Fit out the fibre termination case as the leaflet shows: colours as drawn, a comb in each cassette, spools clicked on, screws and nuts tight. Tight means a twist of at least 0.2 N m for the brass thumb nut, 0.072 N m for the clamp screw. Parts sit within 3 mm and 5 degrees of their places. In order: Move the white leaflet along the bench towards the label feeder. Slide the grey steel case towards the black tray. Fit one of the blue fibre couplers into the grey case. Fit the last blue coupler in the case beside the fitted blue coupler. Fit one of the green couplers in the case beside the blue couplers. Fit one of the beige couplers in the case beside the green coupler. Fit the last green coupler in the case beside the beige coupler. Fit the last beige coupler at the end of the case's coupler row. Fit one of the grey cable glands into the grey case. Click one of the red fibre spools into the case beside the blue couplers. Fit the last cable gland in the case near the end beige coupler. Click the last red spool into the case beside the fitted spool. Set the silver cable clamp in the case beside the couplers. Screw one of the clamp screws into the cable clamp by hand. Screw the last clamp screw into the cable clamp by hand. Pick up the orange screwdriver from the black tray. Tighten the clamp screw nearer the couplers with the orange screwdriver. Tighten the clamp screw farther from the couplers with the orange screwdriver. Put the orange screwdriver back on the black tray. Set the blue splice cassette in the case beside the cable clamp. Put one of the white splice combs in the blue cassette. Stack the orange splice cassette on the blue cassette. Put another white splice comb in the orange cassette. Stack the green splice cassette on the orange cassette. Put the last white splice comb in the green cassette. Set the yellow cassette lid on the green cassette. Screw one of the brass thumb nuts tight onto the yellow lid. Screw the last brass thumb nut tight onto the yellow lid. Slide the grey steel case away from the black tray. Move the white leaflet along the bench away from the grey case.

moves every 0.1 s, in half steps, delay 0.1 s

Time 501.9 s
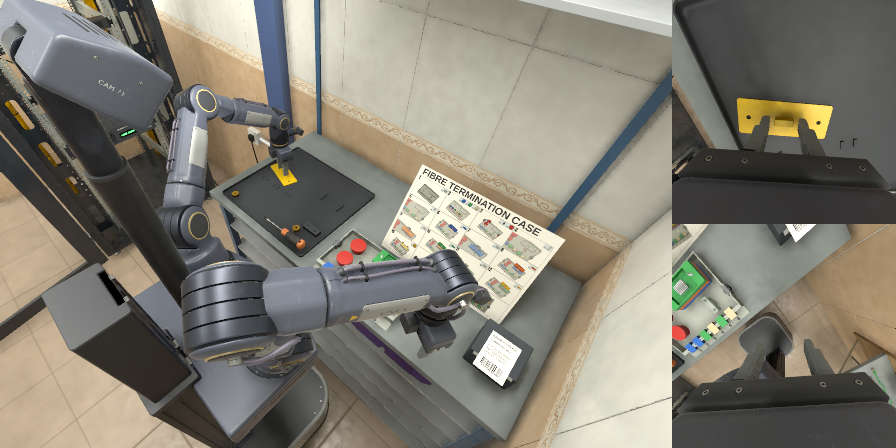C549 R544662317500600500527500404056e473581292 L452718512500600500550500413040e407618462

hold
hold
hold
hold
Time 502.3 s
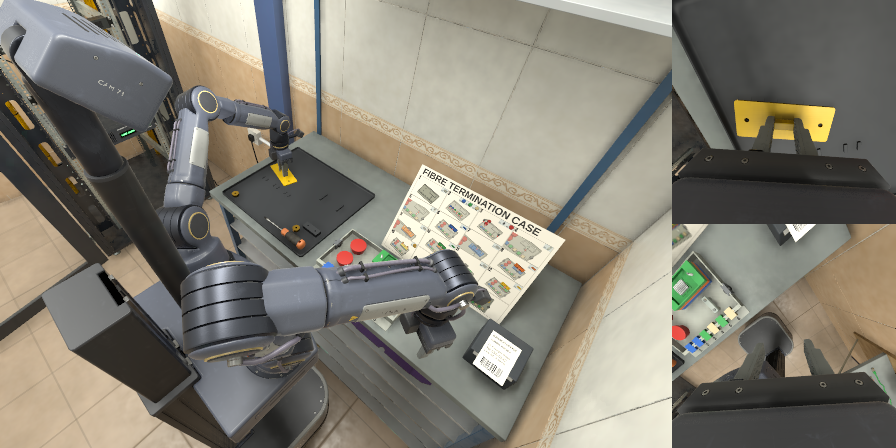C549 R544662317500600500527500404056e473581292 L452719511500600500549500413027e407620463

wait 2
L500474497
L500446497
L506422492
L513412482
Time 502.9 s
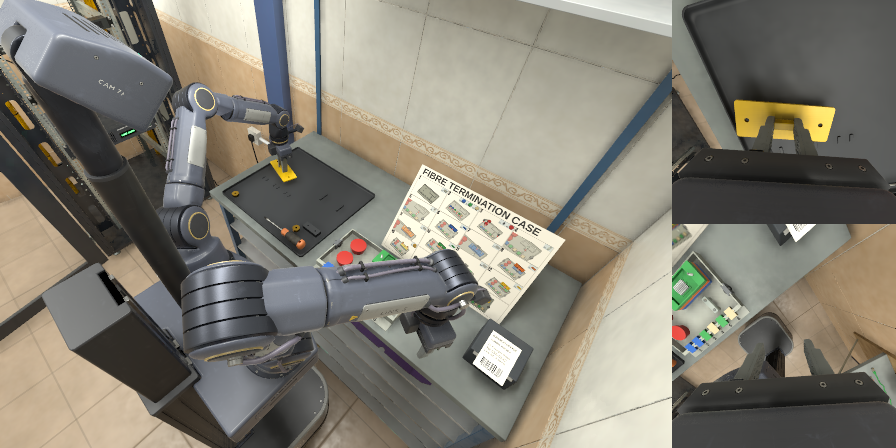C549 R544662317500600500527500404056e473581292 L452712511500600500549500413027e406617461

L533428456500498500500
L552456433500494500500e512466475
L564476420500494500500e519474479
L569486416500494500500
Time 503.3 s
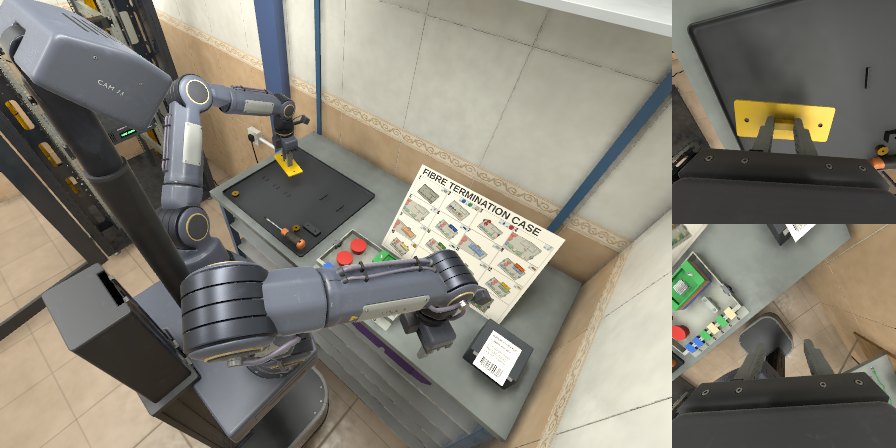C549 R544662317500600500527500404056e473580292 L461699501500600500552500414027e407608455

L566492416500494500500
L567492414500494500500
L567490414500494500500
L566490416499494499500
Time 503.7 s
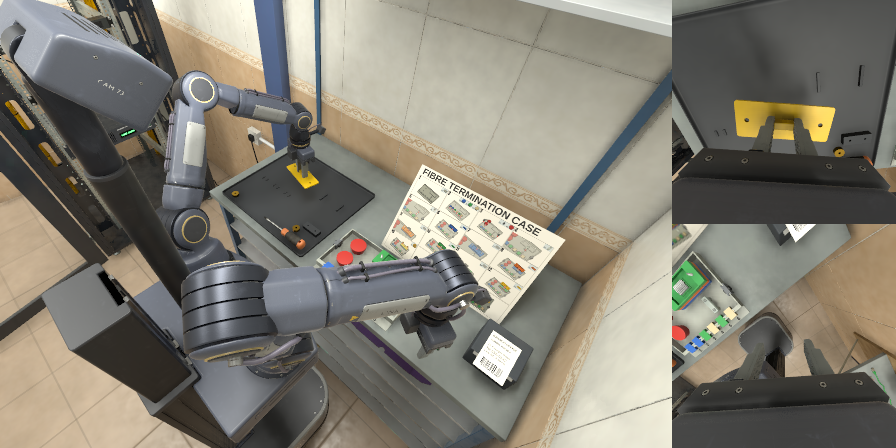C549 R544662317500600500527500404056e473580292 L476697483500600501555501417027e414603450

L566492416499494499500
L566492416500494500500
L567492414500494500500e547500485
L566490416500494500500
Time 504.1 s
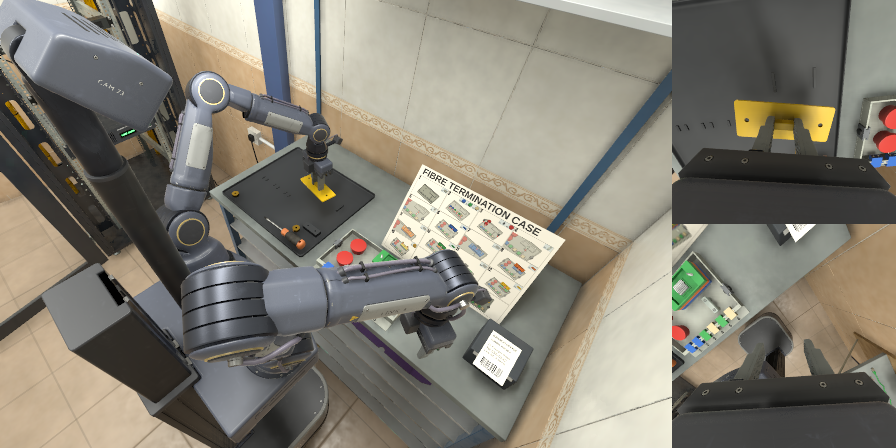C549 R544662317500600500527500404056e473580292 L489696467500600500559500419027e423601446

L564490417500494500500
L566490419499494499500
L567492414499494499500
L564492417500494500500
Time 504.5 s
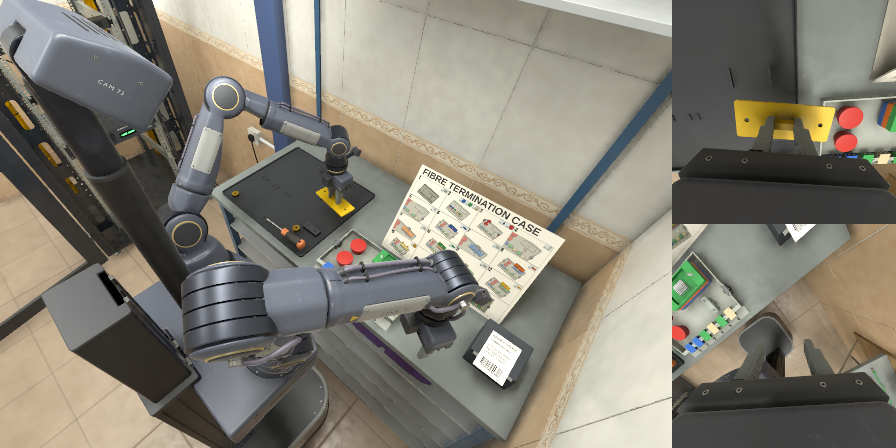C549 R544662317500600500527500404056e473580292 L504694449500600500562500422027e434601441

L566494416500494500500
L566498419500494500500
L566502416501494499500e563522467
L567506414500494497500
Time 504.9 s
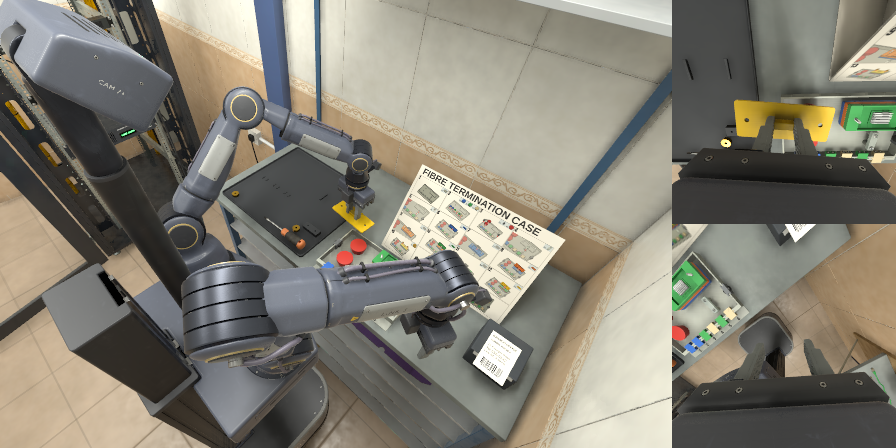C549 R544662317500600500527500404056e473580292 L520693429499600500566501425027e447603434

L566510416499494499500
L564512417500494500500
L564514417501494499500
L564514417500494497500
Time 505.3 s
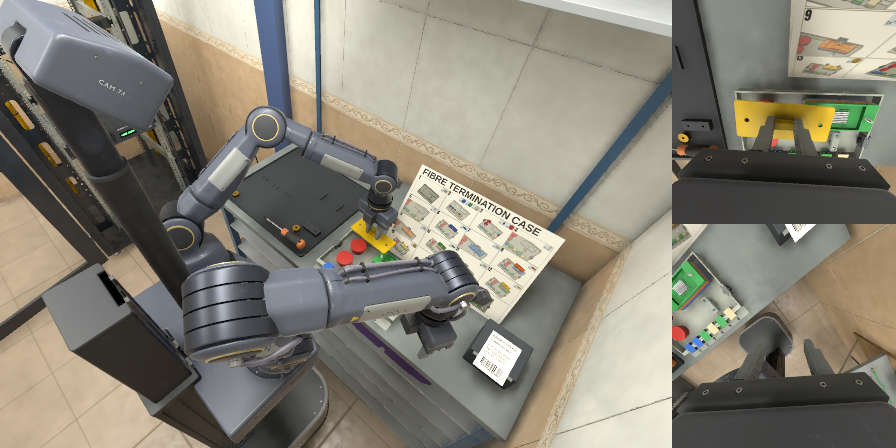C549 R544662317500600500527500404056e473580292 L535696410499600500570501429027e461609424

L560514424499494499500
L554516430500494500500
L539518448
L523518466
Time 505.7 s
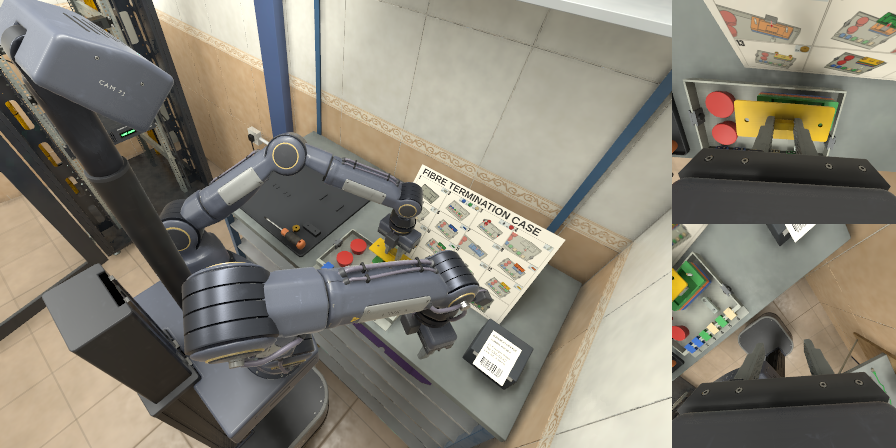C549 R544662317500600501527500404056e473580292 L548700394499600500573501432027e474619411

L510510485
L501502496
hold
hold
hold
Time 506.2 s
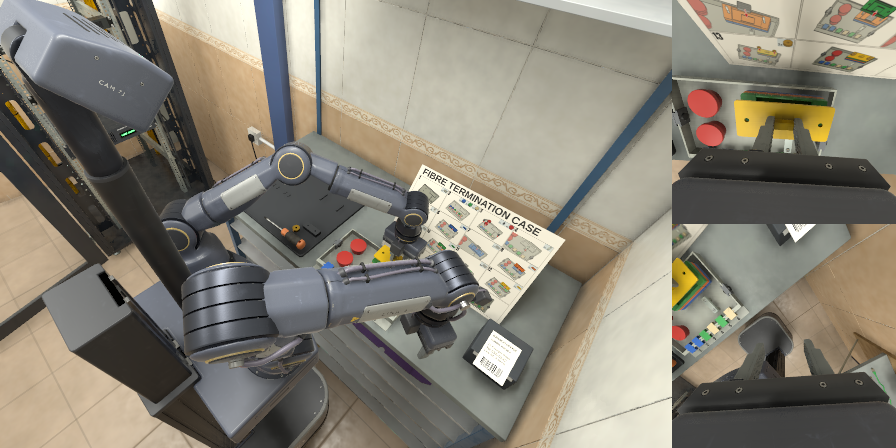C549 R544662317500600501527501404056e473580292 L551702391500600500573500432027e477622407

hold
L494498503
hold
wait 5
L497500500499498499500
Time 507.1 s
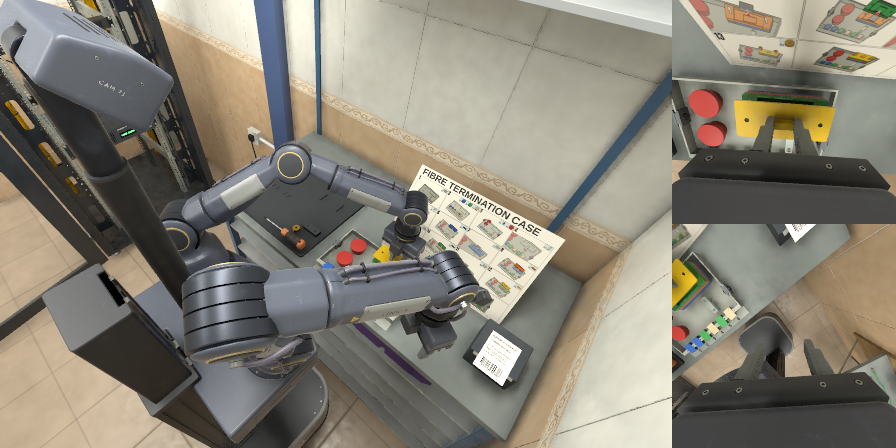C549 R544662317500600501527501404056e473580292 L551702392500600500573500432027e477622408

L500504500
L500506500
L497508500
L497508500499500499500
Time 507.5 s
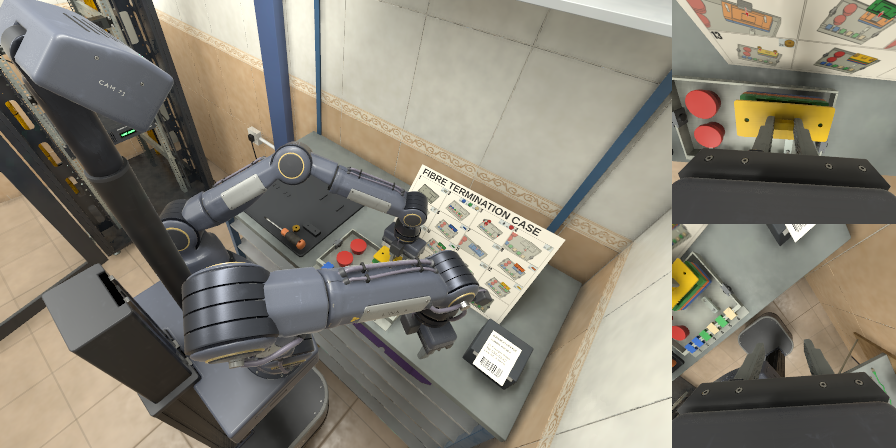C549 R544662317500600501527501404056e473580292 L551703392500600499574499432027e477623408

L497508500
L497508500
L499508499
L499508499
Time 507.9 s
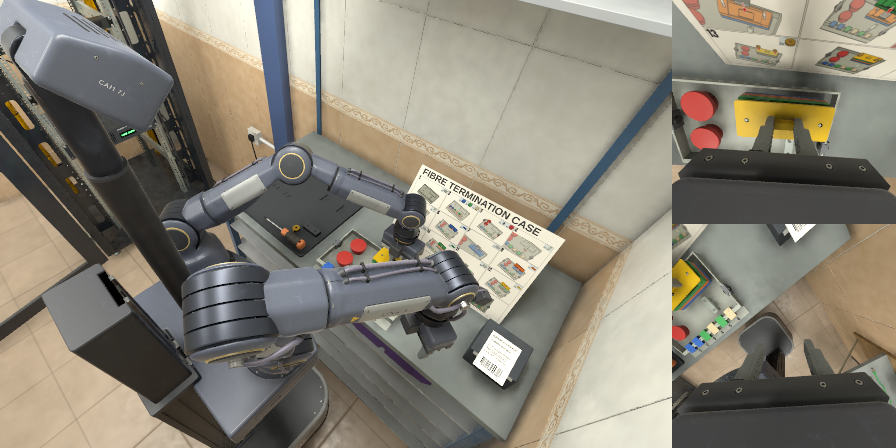C549 R544662317500600501527501404056e473580292 L551705392500600499574499432027e477623408

L499508499
L499508499
L497508500
L497506500
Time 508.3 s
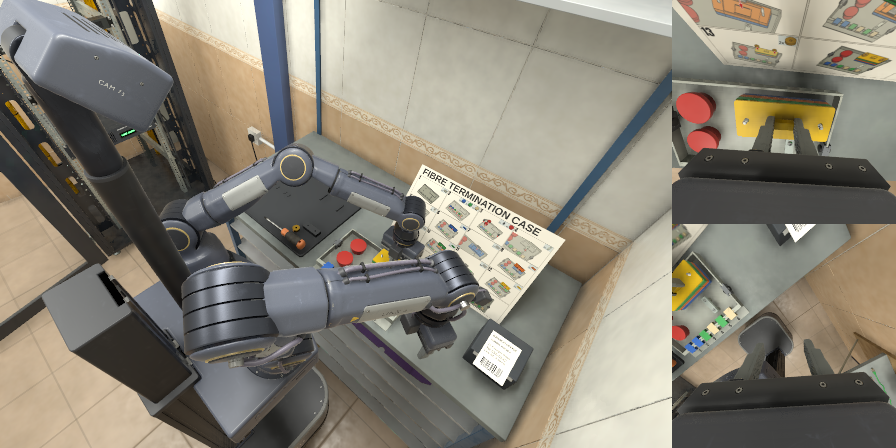C549 R544662317500600501527501404056e473580292 L551707392500600499574499432027e478624408

hold
hold
L499502499500500500510
L499502499500500500509
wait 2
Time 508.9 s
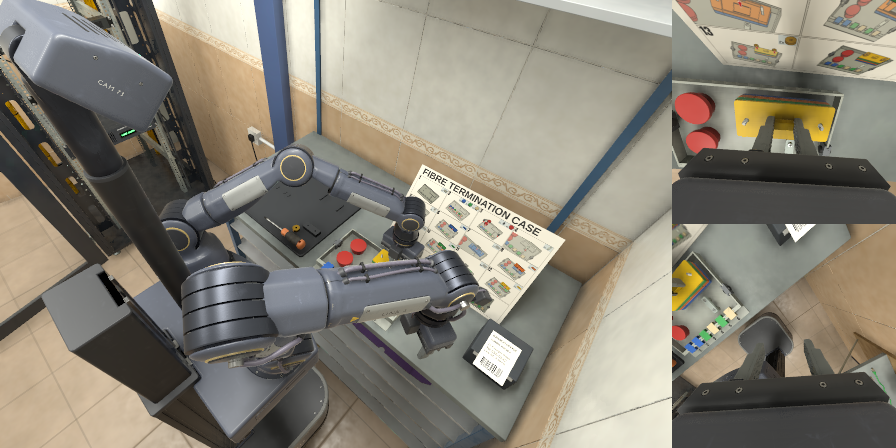C549 R544662317500600501527500404056e473580292 L551708392501600499574499432029e478625408

hold
hold
hold
hold
L484476507
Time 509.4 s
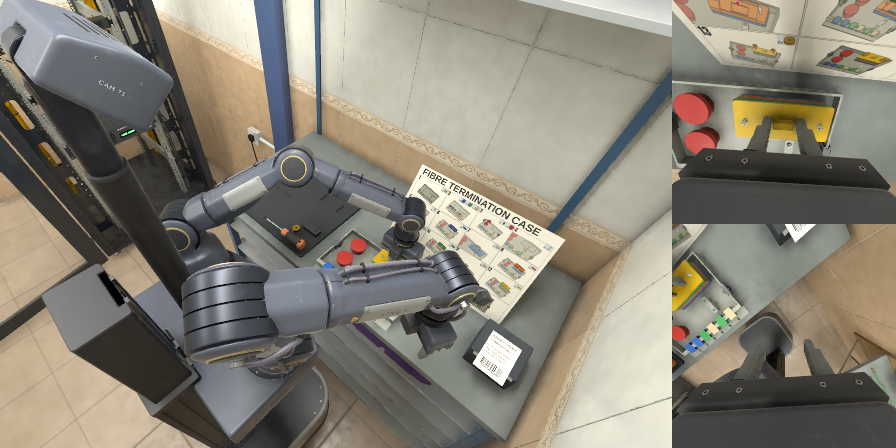C549 R544662317500600501527501404056e473580292 L551708392500600499574499432036e478625408

L469454517e474464525
L442462535
L416486551499498501500
L403496561500496500500
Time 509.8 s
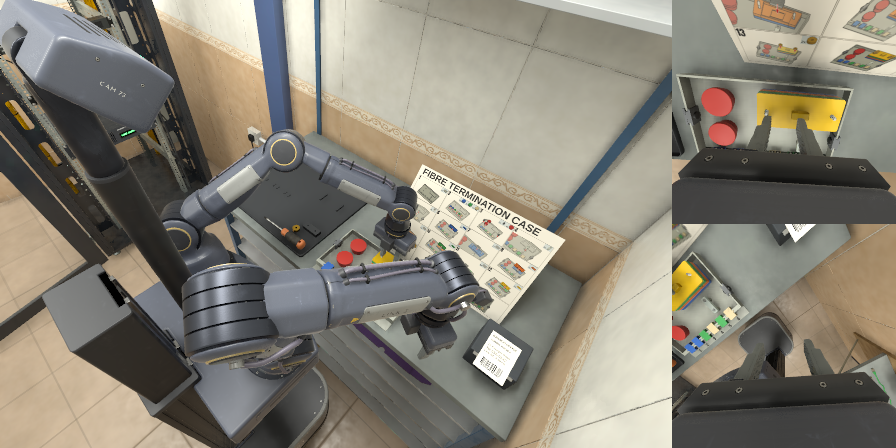C549 R544662317500600501527501404056e472581292 L542702397500600499574499432036e473618413

L402498560
L402498557500498500500
L403498558499498501500
L402498560500498503500e427466543
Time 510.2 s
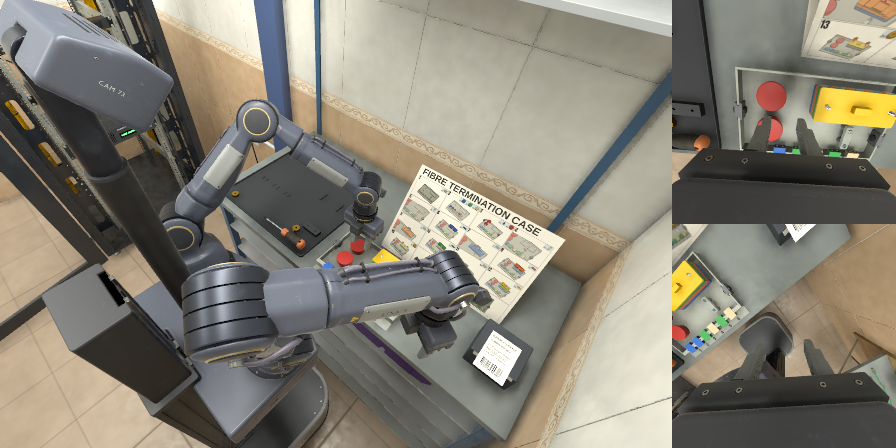C549 R544662317500600501527501404056e473581292 L522702409501600499575499434036e457605424

L400500561501496501500
L400500558
L402498560500498500500
L402498560499498501500
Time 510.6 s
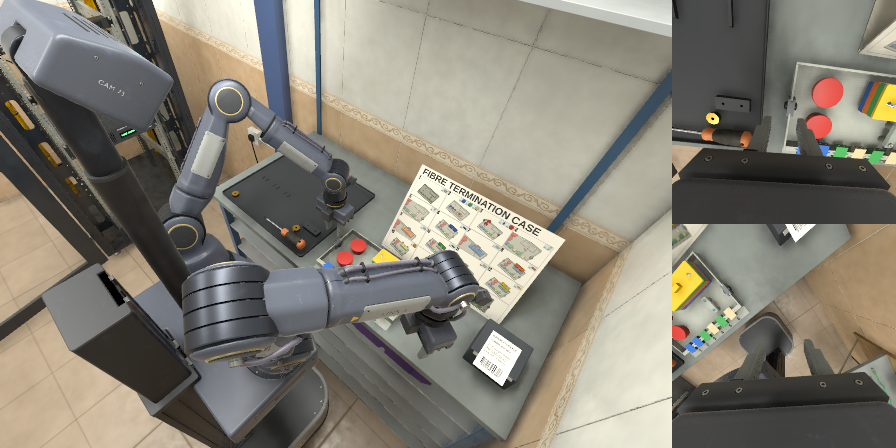C549 R544662317500600501527501404056e473580292 L501702423501600499576499436036e441598432

L403498558499498501500
L403498558501496501500
L403498558
L402500560500498500500
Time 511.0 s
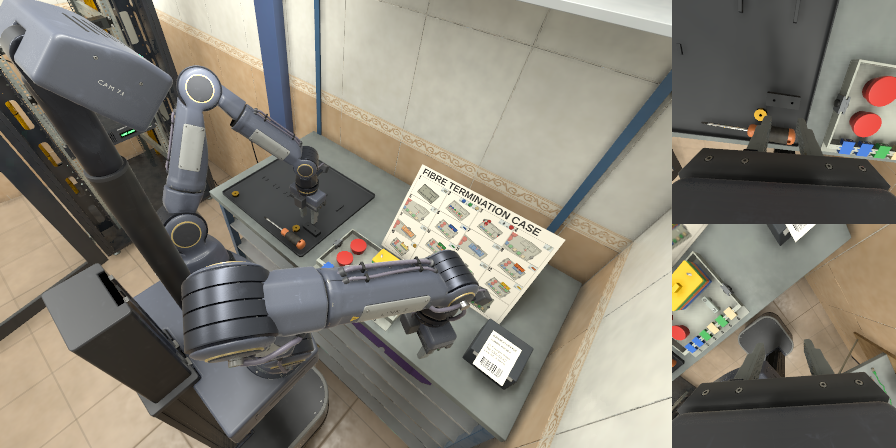C549 R544662317500600501527501404056e473580292 L480702435500600499578499437036e423592435

L403500558499498501500
L403498558
L402498557501498501500
L402500557500496500500
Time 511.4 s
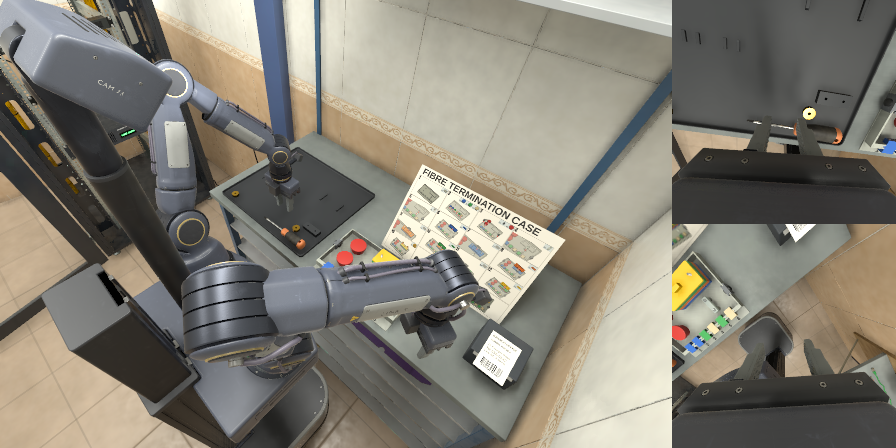C549 R544662317500600501527501404056e473580292 L459702448500600499579499438036e407589434

L403500558500496500500
L403498558
L405498557501498501500
L405498557
